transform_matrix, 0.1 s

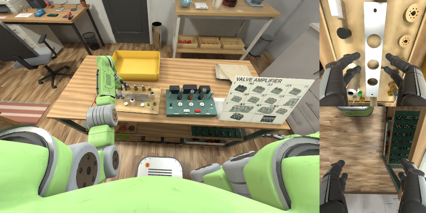R 217 -594 869, 0 0 -100, 100 3 0, 126, tips 18 -74 147, 18 74 147, -18 74 147, -18 -74 147. L 578 299 840, -1 -5 -100, 100 -5 0, 58, tips 18 37 146, 18 -37 147, -18 -37 146, -18 37 146. Base. Camera 101 2 1462, 52 2 -86, 4 -100 0
right matrix: -0.031 1.000 -0.001 0.217 1.000 0.031 -0.002 -0.594 -0.002 -0.001 -1.000 0.869; gripper: 0.126; thumb: 0.018 -0.074 0.147; index: 0.018 0.074 0.147; middle: -0.018 0.074 0.147; ring: -0.018 -0.074 0.147
left matrix: 0.047 0.999 -0.005 0.578 0.997 -0.047 -0.053 0.299 -0.053 -0.003 -0.999 0.840; gripper: 0.058; thumb: 0.018 0.037 0.146; index: 0.018 -0.037 0.147; middle: -0.018 -0.037 0.146; ring: -0.018 0.037 0.146
base: 0.000 0.000 0.000

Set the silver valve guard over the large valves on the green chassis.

right matrix: -0.031 1.000 -0.001 0.217 1.000 0.031 -0.002 -0.594 -0.001 -0.001 -1.000 0.868
left matrix: 0.045 0.999 -0.004 0.579 0.998 -0.045 -0.054 0.298 -0.054 -0.002 -0.999 0.835; middle: -0.018 -0.037 0.147; ring: -0.018 0.037 0.147
